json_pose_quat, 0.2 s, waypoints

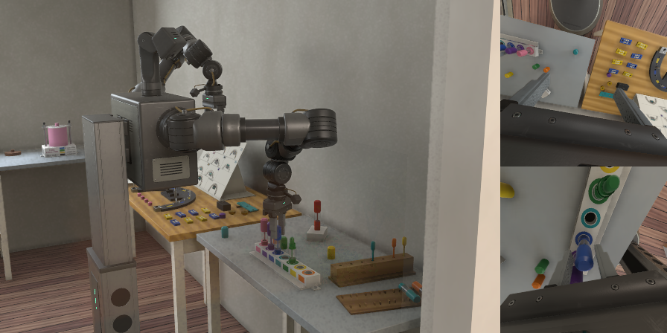R 391 -213 107, 0 0 -100, -87 -50 0, 38. L 332 159 421, 0 0 -100, 0 100 0, 110. Base. Camera -492 -1811 734, 43 88 -21, 90 -44 -2
{"right": {"position": [0.391, -0.213, 0.107], "rotation": [0.002, 0.865, -0.501, 0.001], "gripper": 0.038}, "left": {"position": [0.332, 0.159, 0.421], "rotation": [0.000, 0.000, -1.000, 0.000], "gripper": 0.110}, "base": [0.000, 0.000, 0.000]}

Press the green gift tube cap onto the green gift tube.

{"right": {"position": [0.391, -0.213, 0.116], "rotation": [0.001, 0.865, -0.502, 0.001]}, "left": {"position": [0.331, 0.159, 0.422]}}
